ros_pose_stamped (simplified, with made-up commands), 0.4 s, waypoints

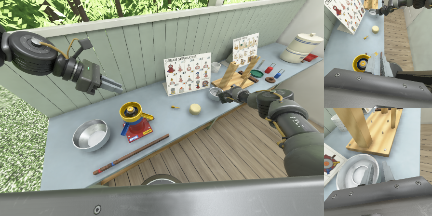R 749 -550 812, 65 -50 -57, -61 -80 0, 26. L 443 146 1177, 22 -68 -70, -95 -31 1, 17. Base. Camera 126 -3 1448, 62 -3 -78, -4 -100 0
right_pose: {position: {x: 0.7492, y: -0.5498, z: 0.8116}, orientation: {x: 0.839, y: -0.283, z: 0.440, w: 0.149}}
right_gripper: {position: 0.0263}
left_pose: {position: {x: 0.4429, y: 0.1465, z: 1.1773}, orientation: {x: 0.750, y: -0.538, z: 0.309, w: 0.230}}
left_gripper: {position: 0.0166}
base: {forward: 0.0000, left: 0.0000, turn_left: 0.000}

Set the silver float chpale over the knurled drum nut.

right_pose: {position: {x: 0.7495, y: -0.5507, z: 0.8119}, orientation: {x: 0.839, y: -0.283, z: 0.440, w: 0.149}}
right_gripper: {position: 0.0003}
left_pose: {position: {x: 0.4431, y: 0.1465, z: 1.1772}, orientation: {x: 0.750, y: -0.538, z: 0.309, w: 0.230}}
